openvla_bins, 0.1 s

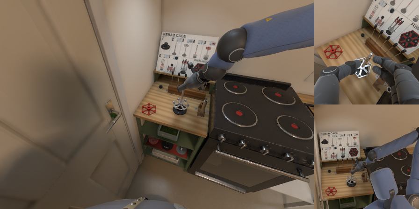R 168 -104 689, -14 8 99, 90 -41 16, 31, tips 0 -27 175, 15 25 177, -15 28 177. Base. Camera 655, 0 -70 -71

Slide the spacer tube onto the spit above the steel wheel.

140 121 118 115 132 129 42 128 119 131 128 136 131 128 135 131 128 128 128
